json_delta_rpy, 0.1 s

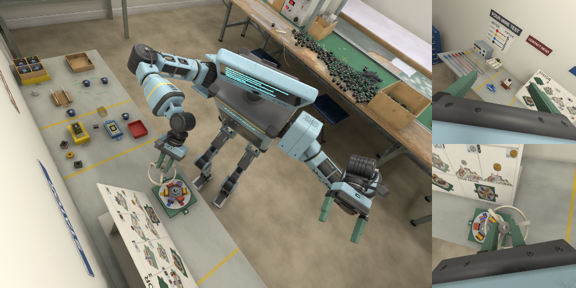R 542 -94 159, 49 8 -87, 17 -99 1, 24. L 426 477 388, 93 17 -32, 25 -94 22, 110. Base. Camera 878 191 968, -57 -20 -79, -59 77 23

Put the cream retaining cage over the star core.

{"right": {"position": {"x": -0.6, "y": 19.5, "z": -7.1}, "rotation": {"roll": 0.1, "pitch": -0.4, "yaw": 1.6}, "grip": 0.00}}
